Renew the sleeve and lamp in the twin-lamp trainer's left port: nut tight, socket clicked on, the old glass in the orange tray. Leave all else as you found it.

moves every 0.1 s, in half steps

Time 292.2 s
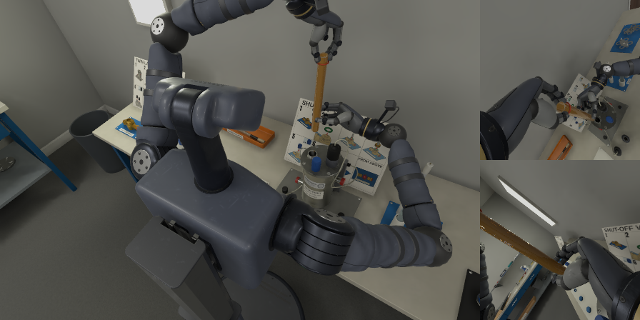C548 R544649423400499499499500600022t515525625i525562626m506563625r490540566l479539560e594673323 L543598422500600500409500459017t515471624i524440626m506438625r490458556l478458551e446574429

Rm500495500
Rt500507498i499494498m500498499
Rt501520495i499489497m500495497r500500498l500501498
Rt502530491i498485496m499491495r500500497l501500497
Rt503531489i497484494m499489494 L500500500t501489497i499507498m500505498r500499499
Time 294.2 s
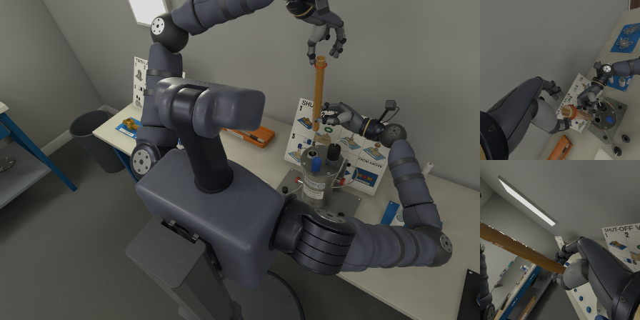C548 R544649423400499499499500600018t515527624i525560626m507561625r490542556l478542551e594673323 L543598422500600500409500459050t515486624i523420626m506421625r490460564l478461559e446574429

L500480500
L498476498
L496478501
Rt506529490i496482493m498488495r500501500 L475490518494496497500
L452502537489492492500
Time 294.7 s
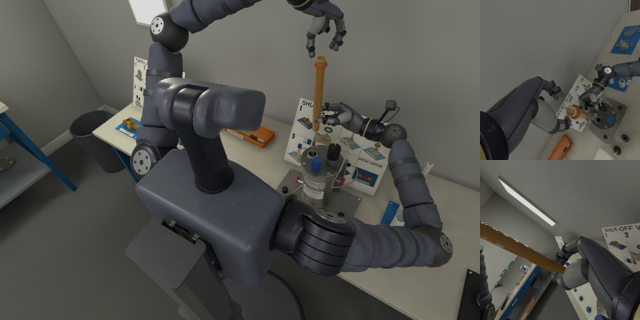C548 R545649423400499499499500600018t515527624i525560626m507561625r490542556l478542551e594673323 L542593424500600498409500458050t515486624i523420626m506421625r490460566l479460559e445574429

L431514554481490489500e420528542
R496498501502500498500 L421526562476488488500e408540546
R498496500512504498500 L430554558474486486500e405556548
R500494498523508498500 L448584546474484484500e412568545
R503492496533510497500 L471608532476484484500e425570537
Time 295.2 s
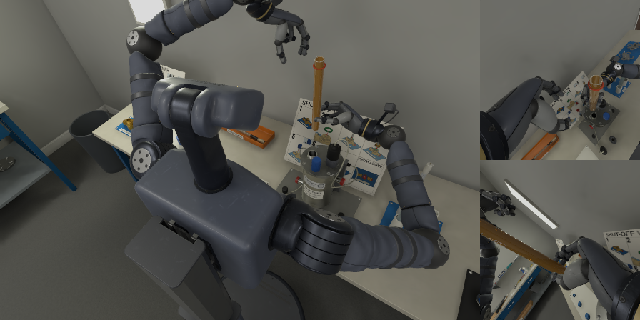C548 R544648423400501502502491600018t516527624i525560626m506561625r490543556l478542551e592676322 L524605437515596478415501447050t515486624i523420626m506421625r490460566l479460559e420587441

R503490494541514494500 L489622520478484484500e442570531
R501488494550518494500t506530489i495481492m499489495 L497630518480484485500e455570527
R499486494558520493500 L497632516480486485500e460570522
R499486494564522490500 L496632514480486485500e467568517
R499486494569524485500 L498630510482486487500e475562514
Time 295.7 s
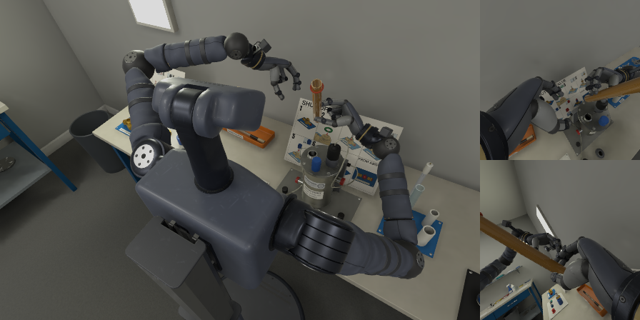C548 R545645422402503520515444582018t516527624i524560626m506560625r490543556l478542551e581690322 L523640442533587464424502435050t515486624i523420626m506421625r490460566l479460559e408606447

R499486494570524481500 L506626501485488490500e490558515
R499488494570524479500 L515622492489492492500e508552515
R499488494569524474500 L521608485493494495500e520546515
R499488496568526470500 L521588481e530538513
R497490495566526466500 L517566482i500501500
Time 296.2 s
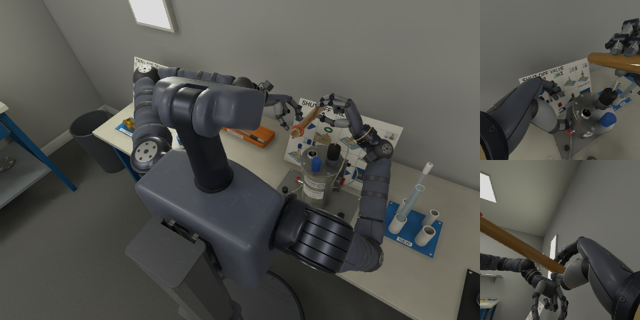C548 R545641422410503544510404526018t516527624i524560626m506560625r490543556l478542551e563701331 L527670439541581458429500430050t515486624i523420626m506421625r490460566l479460559e410619451

R497490495564524464500 L512546486
R497492495561524461500e488494535 L507524491
R495492495558524456500t505529490m500490496e504488525
R495494495556524454500e525482510
R497494495554524452500
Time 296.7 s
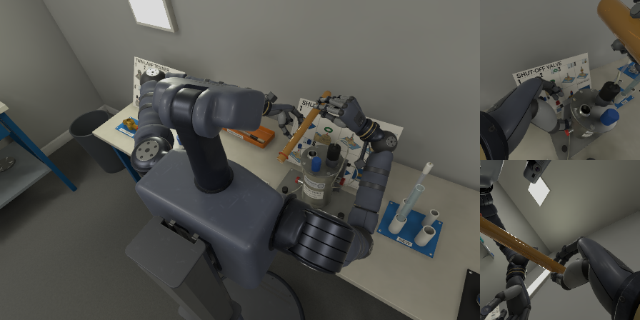C548 R544639422425503566472409471018t516527624i524560626m506560625r490543556l478542551e561699339 L529677437541581458429500430050t515486624i523421626m506421625r490460566l479460559e413623452

R499496496553524450500e523482508
R496496497551524447500
R494498497545524444500
R495498495539524443500
R497498495534522449500
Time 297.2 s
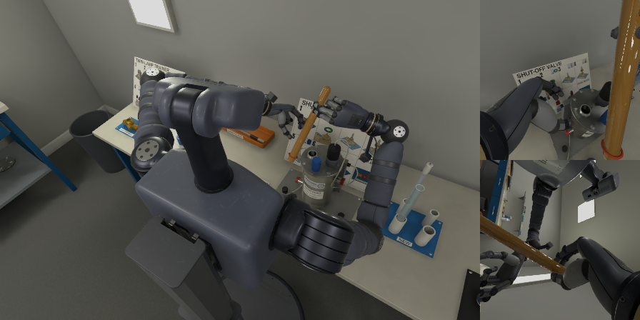C548 R544639421443503582426455450018t516527624i524560626m506560625r490543556l478542551e567695340 L529677437541581459429500430050t515486624i523421626m506421625r490460566l479460559e413623452

R498498498530518454500
R498500498524516461500t503529490
R496500499521514467500
R496500499516510476500
R498500498511506483500
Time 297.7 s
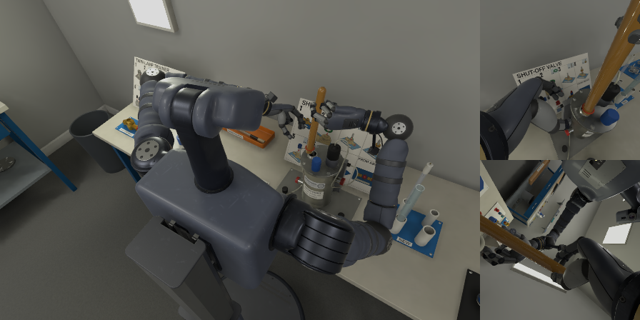C548 R544638421457500590410495457018t516527624i524560626m506560625r490543556l478542551e571693339 L529677437541581459429500429050t515486624i523421626m506421625r490460566l479460559e413623452

R500500498506502491500
hold
hold
R500502500498500500500 L507502493t500497500i500503500m500503500
R500504500 L517502484t500495500m500502500
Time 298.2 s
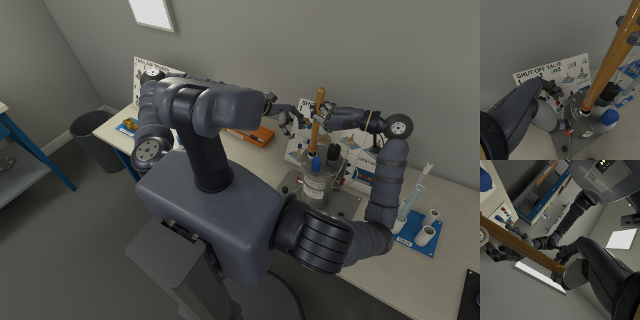C548 R544639421458500591409500458018t516527624i524560626m506560625r490543556l478542551e572693339 L530677437541581459429500430049t515486624i523421626m506421625r490460566l479460559e414623453

R500504500498500500500 L522504479t500497500m500502500
R500504498 L522504477t500495499i500503499m500502499
R500506498498500500500i497480491 L522504477t500501500i500500499m500501500
L522504479t500501500
R500502500 L520504479
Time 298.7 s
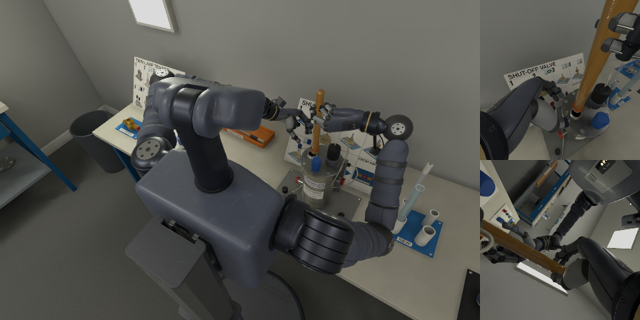C548 R544640421458501591409500458018t515526625i526559626m507560625r490543556l478542551e572693338 L536678431541581459429500430043t515482624i523424625m506424625r490460566l479460559e421626454

L520506479
L522506479e526502502
Re507498495 L522504479
L520502479
Rt506530489i493481491 L517502482
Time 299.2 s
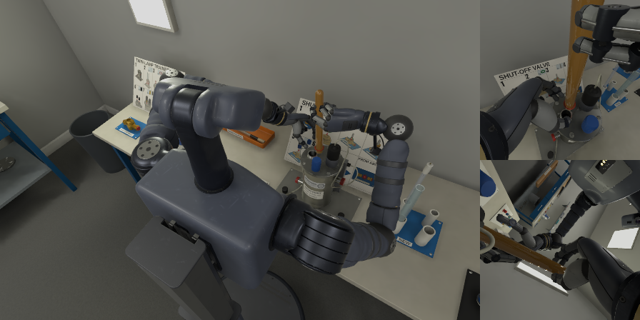C548 R544640421458502591409500458018t514526625i527558625m507561625r490543556l478542551e573693337 L541679425541581459429500430044t515482624i523424625m506424625r490460566l479460559e428627454

L510502489
hold
Rt506530490i499480492m499491496
hold
Lt500496500i500503500m500504500
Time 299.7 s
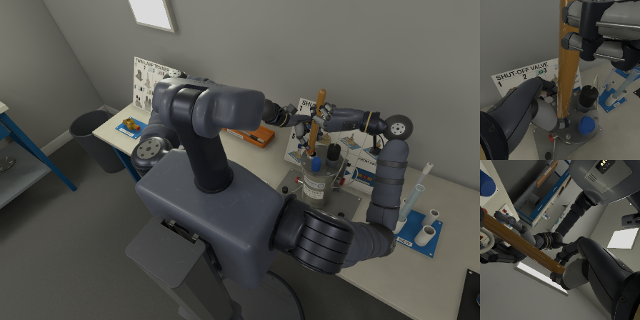C548 R544640421458501591409500458018t517526625i523560626m506559625r490543556l478542551e573693337 L543680424542581459429500429044t515483624i523424625m506424625r490460566l479460559e430628454

Rt503529489i495479491m500492496 Lt500488500i500511500m500512500
hold
Lt500491500i500510500m500505500
Rt504529490i501480492 Lt500505500i500503500m500503500
Lt500499500i500499501
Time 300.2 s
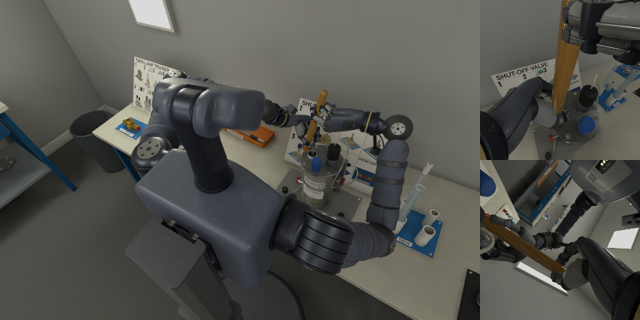C548 R544640421458501591409500458018t517526624i520560626m506559625r490543556l478542551e573693337 L543680424541581459429500429022t515472624i523436625m506434625r490460566l479460559e430628454

Lt500494499i500501500m500504499r500500499l500500499
Lt501487497i500503499m500505498r500500497l500500497
Rt501529490i493480491 Lt501489497i499505498m500505498
Lt501491497i499506498m500506498r500500497
Lr500500497l501499498
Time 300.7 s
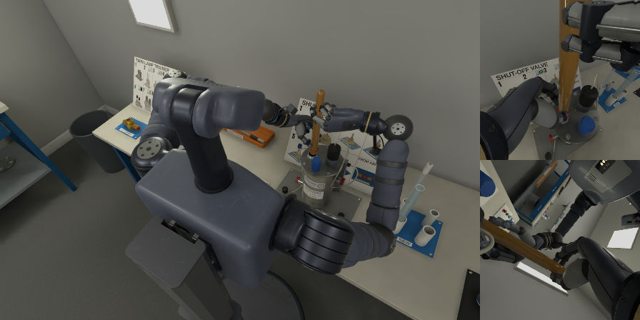C548 R544640421458502591409499458018t517526625i524559626m507560625r490543556l478542551e573693337 L543680424541581459429500430018t515469624i523435625m506437625r490460563l479460557e430628454

Lt501491498l501499498
Lr500500497l501499498
Lr500499497l500500498
hold
Lr500499497l500500498
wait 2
L500502500r499499499l500499499
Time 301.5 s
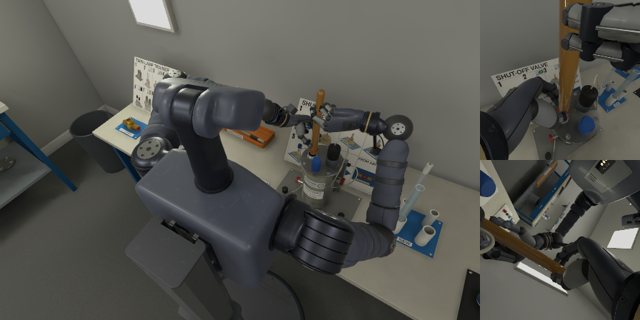C548 R544640421457502591409500457018t516526625i523559626m507560625r490543556l478542551e573693337 L543680424541581459429500430018t515469624i523435625m506438625r490458556l478459552e430628454

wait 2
R498500500 L498504500
R496502499 L496506499
R496504499 L496506499
R496506499 L498508500
R498506500 L500510500
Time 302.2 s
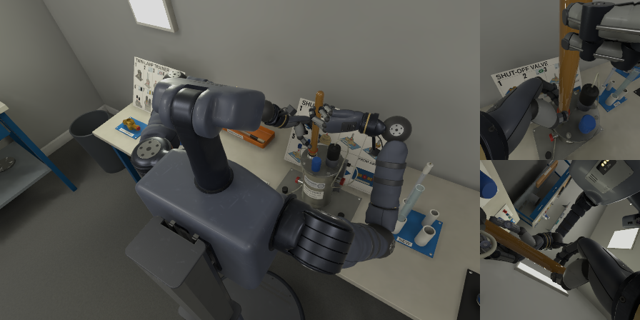C548 R543642421458502591409499458018t516526625i523559626m507560625r490543556l478542551e572693337 L542681424541581459429500430018t515469624i523435625m506438625r490458556l478458551e430629454

R500506500 L500510500
R500508500 L500510500
R500508498 L500510500
Rt501529490m499492497
hold
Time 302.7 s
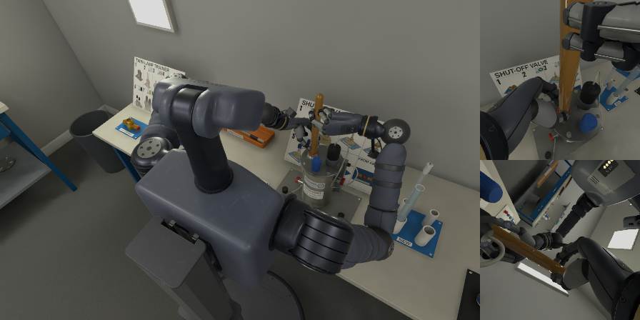C548 R543644421458501591409500458018t516526624i523559626m506560625r490543556l478542551e571694336 L542683424541581459429500430018t515470624i523435625m506438625r490458556l478458551e430630454

hold
Lt501492498i500502500m500504499r500499499l500500499
Lt500502501i500491503m499512491r500499500
Lt500517503i496475503m499517478r500500502l500500501
Lt499532501i493464499m499518462r500502506
Lt499535498i495472497m501512459r501503506l501502505
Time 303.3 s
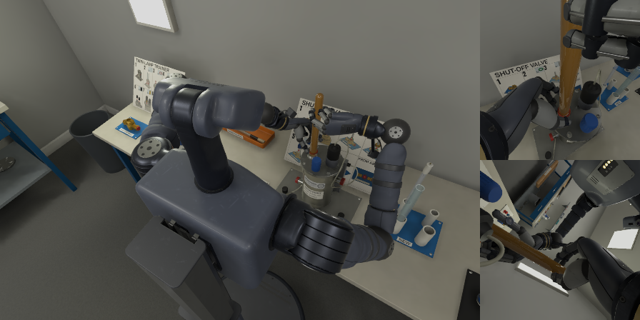C548 R543643421458501591409499458018t515526624i523559626m506560625r490543556l478542551e571694336 L542683424541581459429500429045t515491626i519406627m505456595r490459559l478458552e430630454

Lt501526497i495482495m501502473r500501507l501502507
Lt501514498r500500504
Lt501507499i498496499m500500495r500499503
Lt500503499r500500502
Ll500500501
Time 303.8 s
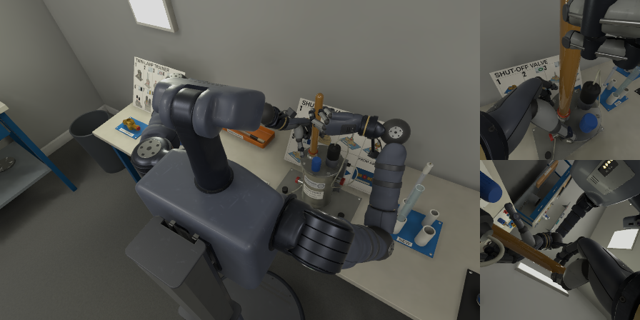C548 R543644421458501591409499458018t515526624i523559626m506560625r490543556l478542551e571694336 L542683424541581459429500429072t516512623i516394624m506456575r490459566l479460559e430630454

Rt502532488i497477490m500490496 Lt499493501i499515502
Rt502533487i496477489m500489495 Lt499485501i499517500
Lt500484499i500515497
Rt504533487 Lt500487494i500512487
Lt500488487i501512484
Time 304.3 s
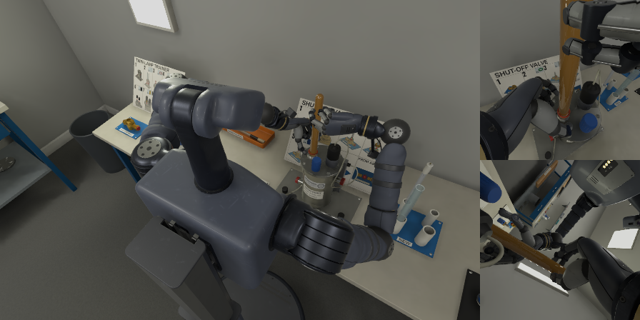C548 R543643421457501590410499457018t517526625i529558625m507559625r490543556l478542551e571694336 L542683424541581459429500429042t515493621i515417617m506456574r490460566l478461559e430630454

Lt501489485i501510487
Rm499491496 L500500500t501489488i501510494
Lt501488493i501510498
Li501505499
Rt501535487i490477489 Lt501496499i501505500
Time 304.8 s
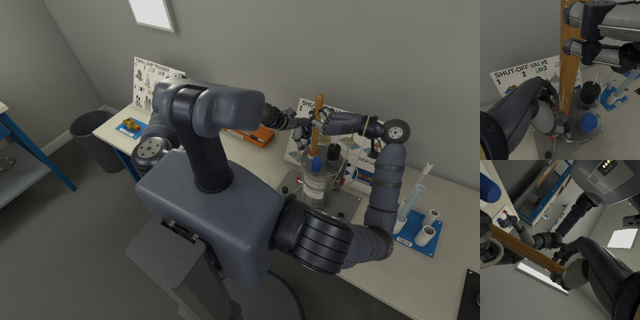C548 R543643421458501591409499458018t517525625i529558625m507559625r490543556l478542551e571694336 L542683424541581459429500429018t516476606i517431607m506456574r490460566l478461559e430630454

hold
hold
Lt500498500i500501500
R500500500500500498500
Lt500497500
Lt500500499i500502499
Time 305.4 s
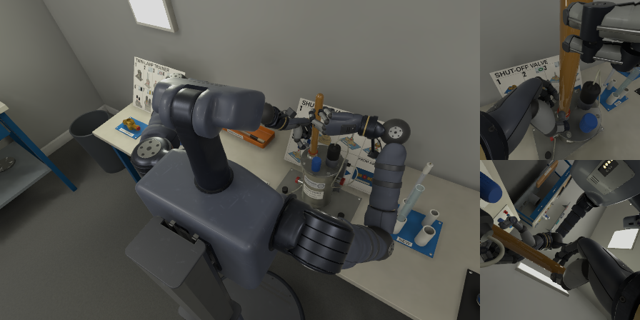C548 R543644421458502591409499458018t516526625i526558626m507559625r490543556l478542551e571694336 L542683424541581459429500429014t517474606i518433608m506456574r490460566l478461559e430630454

R500500500 L502504498t500496499i500506498m500500498r500500498l501500498
R500504500 L509514493t500499500i499500500m501500500r500501500l501500500
R500508502t503535486i493476488m499492496 L512518490i500498501r500500501
R502510502 L507516493m500500501r500500501
R502510500 L502516498i500499500
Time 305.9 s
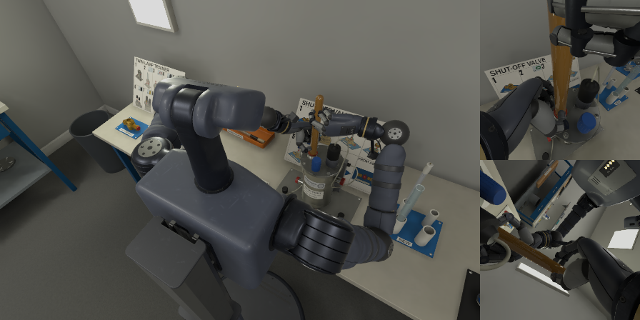C548 R544645421458502591409499458018t516526625i526558626m507559625r490543556l478542551e571695335 L544687423541581459429500430013t517473606i517433608m506456574r490460566l479461559e432633454

R500508500 L500516502
R500506502 L498516500
R500506502 L498518500
R500508500 L500518500
L502518502e502502500
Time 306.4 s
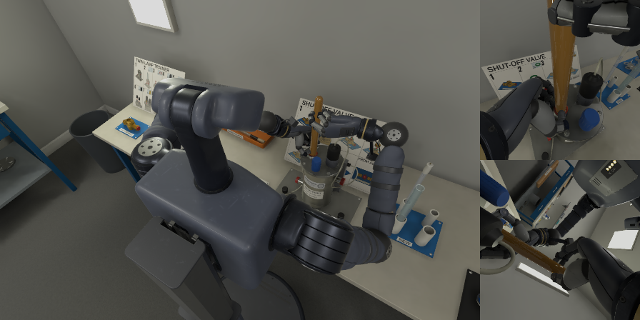C548 R543646421458501591409499458018t515526625i525558626m507560625r490543556l478542551e570696335 L544691423542581459429500429013t517473606i517433608m506457574r490460566l479461559e432637454

L502514500e502502500
R502506502 L502506500
hold
hold
Rt505534487i494476488 L500500500
hold
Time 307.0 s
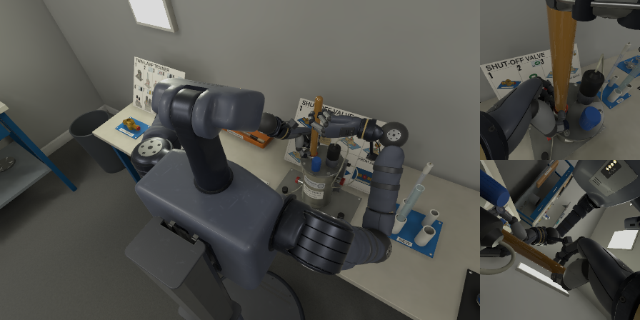C548 R543647421458501591409499458018t515526625i524559626m507560625r490543556l478542551e570696335 L544693423542581459429500429013t517473606i517433608m506457574r490460566l479461559e433637454

Rt505538484i494474486m499489495 L502504500
Rt506539483 L502508500
L502510500
L502514500
L502520500
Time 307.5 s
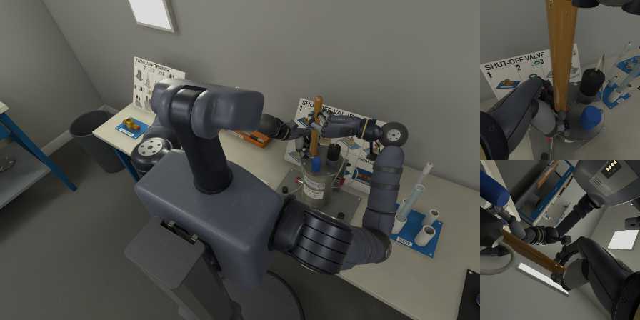C548 R543647421458501591409500458018t515526624i524558625m507559625r490543556l478542551e570696335 L544694423542581459429501430013t518473605i518433607m506457574r490460566l479461559e433638454

L500522500t500500501
R504502503 L502524500t499500502
R504500503 Lt499499501i499501501
R504498503 Lt499495500i500505500m500500498r500500497l500500498
R504494503 Lt500491498i501508498m500500497
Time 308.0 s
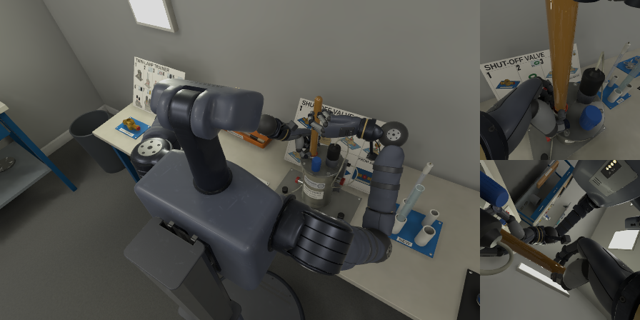C548 R543646421458502591409500458018t516526625i524559625m507560625r490543556l478542551e570695335 L544694423542581459429502430012t519472605i518434606m506456573r490460565l479460558e433639454

R504490503 Li501508498m500500497r500500497l500500497
R504486503 Lt499493499i500506499m500500497r500500497
R504482503 L500522500t498498501i499501501m500500497r500500497l501499498
R502478500 Li499500501m500500497r500500497l501499498
R502478500t501539483 Lt498499501m500500497r500500497l500500498
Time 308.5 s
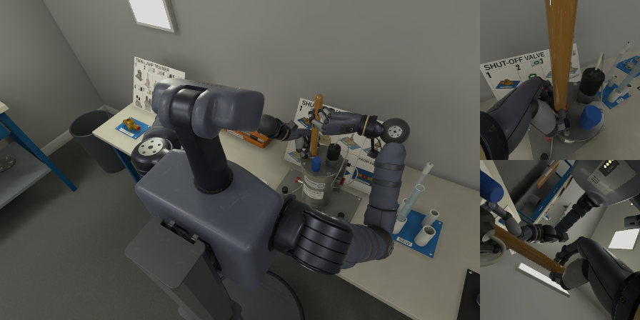C548 R543644422458502590409500457018t519526625i524559625m507560625r490543556l478542551e571694336 L544694423542581459429501430010t519471605i518435605m506456568r490460561l479460555e432639454

R502480500 Lt498500501i500500502r500499498l500500498
R502480500 Lm500499500r500499500l499500500
R502480500 Lt498500501m500500501l500500501
R502480502
R502478502 Lr500500501
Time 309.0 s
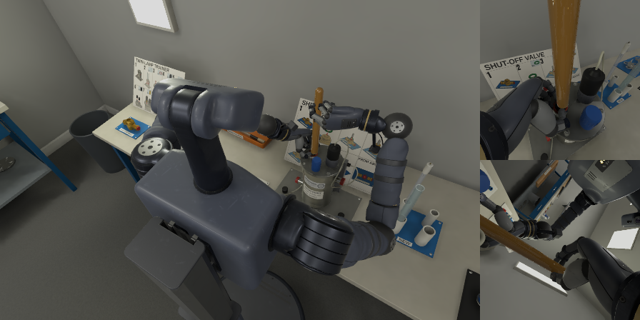C548 R543638421458501591409500458018t516526624i524558625m507560625r490543556l478542551e573692338 L544694423542581459429502430010t520471605i518435605m506456568r490459560l478460555e433639454

R504482503 Lm500500501
R506480503 Lt498501502i499499502m500500502r500500502l501500502
R503482505 Lm500500503r500500503
Lm500500503l500501502
Ll500501502
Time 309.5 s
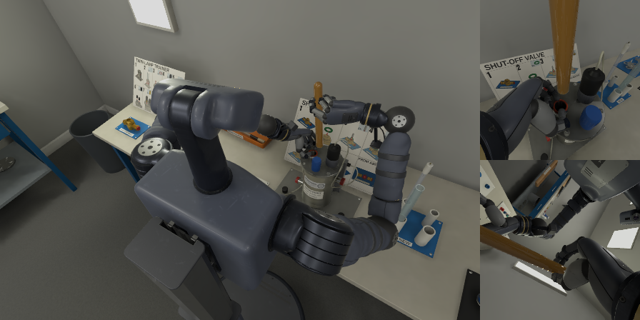C548 R543633421458502591409500458018t514527624i524558625m507561625r490543556l478542551e575689341 L544694423542581459429502430010t520471605i518435605m506456571r490459563l479461557e433639454

hold
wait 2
R506502503
R507502505
R507502505
Rt507538484m498487494
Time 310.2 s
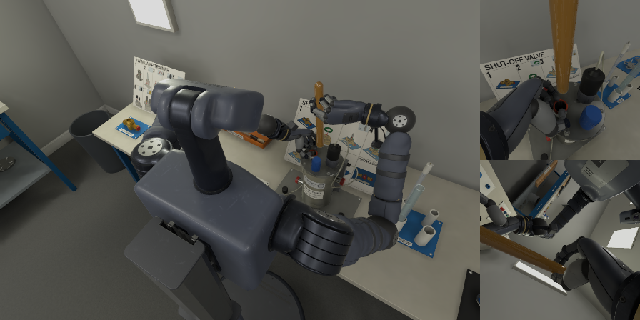C548 R543634422458502591409500458018t514527624i524558625m507561625r490543556l478542551e575689341 L544694423542581459429502430010t520471605i518435605m506456572r490459564l479461558e433639454

R504502503
hold
hold
R504488503
R504474503
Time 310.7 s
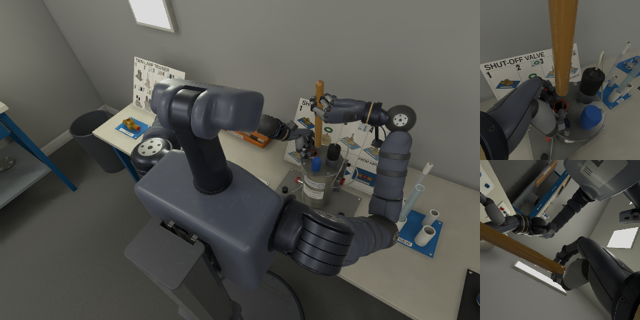C548 R543632422458502591409500458018t515526624i524558625m506560625r490543556l478542551e575689342 L544694423542581459429502430010t520471605i518435605m506456572r490459564l479461558e433639454

R503468505
R503472505 L502520502
R504484503 L500506502
L497488506
L483468520m500500501r500500501
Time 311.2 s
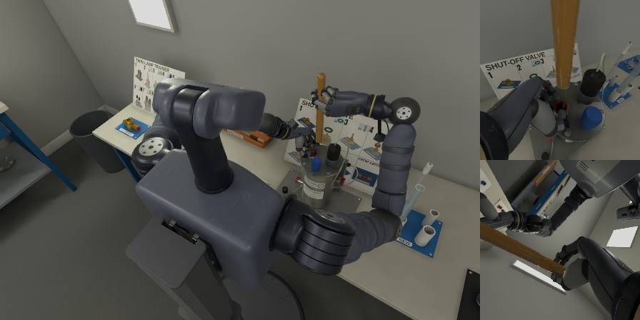C548 R544627422458502591409500458018t515526624i524558625m506560625r490543556l478542551e577685344 L544692424541581459429500430011t518472606i517434607m506456572r490459564l479461558e432638454

L464448535t499501500i500499500m500500502r500500502l500500501e455448503
L453442543i500499500m500500502e441438499
L453442543496502497500m500500502l500500501
L461438540491502493500t500501500r500501501
L470432538486502488500
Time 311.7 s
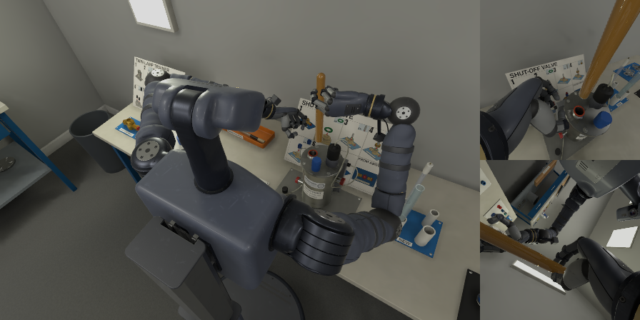C548 R544627422458502591409500458018t515526624i524558625m506560625r490543556l478542551e577685345 L532676435544577455429500430013t517473606i517433607m506457574r490460566l478461559e417625453

L475428528480502483500
L481424519475504478500
L485422516474504476500
L487422516474502476500
L489424517472504475500
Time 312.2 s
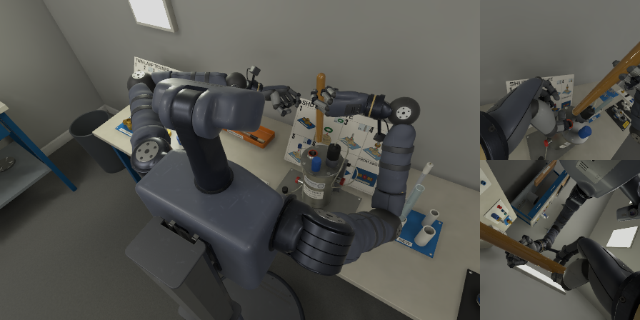C548 R544627422458502591409500458018t515526624i524558625m506560625r490543556l478542551e577685345 L528654440557554439427500432013t517473606i517433607m506457574r490460566l478461559e403623450

L487428516472504475500
L488438514477504478500
L491452509482502483500e488526496
L495472503489502490500e494510499
hold
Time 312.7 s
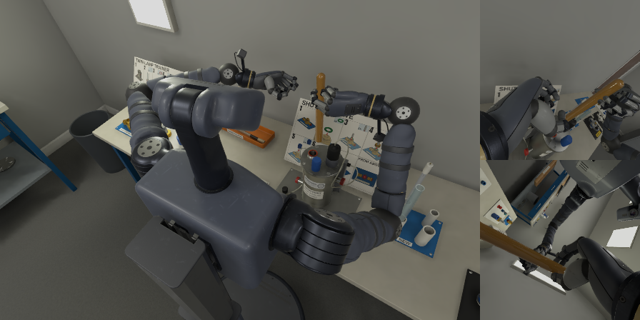C548 R544627422458502591409500458018t515526624i524558625m506560625r490543556l478542551e577685344 L526640442562535430425500434013t517473606i517433607m506457574r490460566l478461559e398631449

hold
hold
hold
hold
R498498498
R496496497
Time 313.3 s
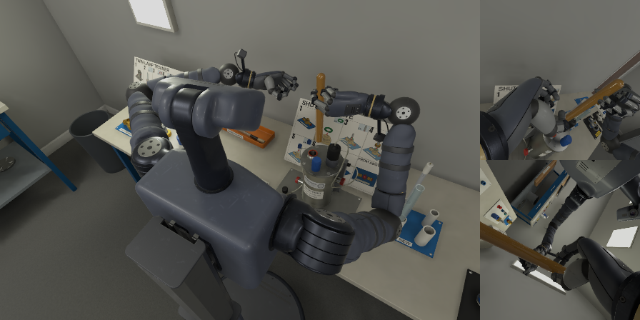C548 R544627422458502591409500458018t515526624i524558625m506560625r490543556l478542551e577685344 L526640442562534430425500434013t517473606i517433607m506457574r490460566l478461559e398631449

R496498497
hold
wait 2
Lt500500501i500499502
Lt501505508i499492510m500499507
Lt501519516i500478517m499491529
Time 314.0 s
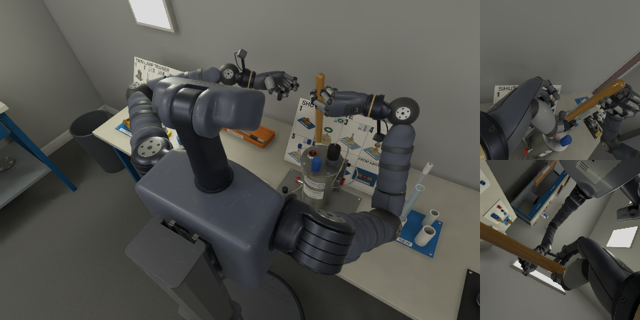C548 R543627422458502591409500458018t515526624i524558625m506560625r490543556l478542551e577685344 L526640442562534430425500434018t518476611i517428614m506456578r490460566l478461559e398631449

Lt501529516i504468514m499464547
Lt500532510i504473507m500442542
Lt498521502i503487501m501447522
Lt497510499i504493499m501471503
Lt497504498m501488499
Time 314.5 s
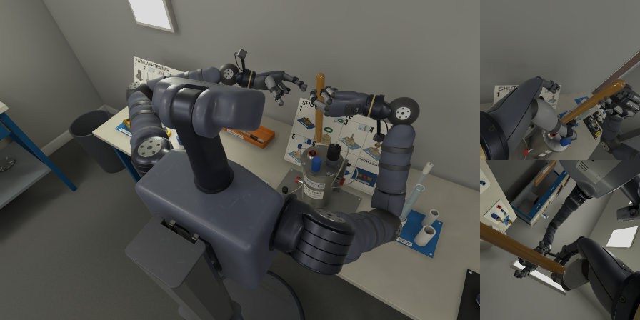C548 R543627422458502591409500458018t515526624i524558625m506560625r490543556l478542551e577685344 L526640442562534430425500434096t516510624i522395625m506398625r490460566l478461559e398631449

Lt498503499
hold
L502500498t500489501i500506501m500508500
L510500489t500483501i500512501m500513500
L515500482t500484501i500513501m500512500
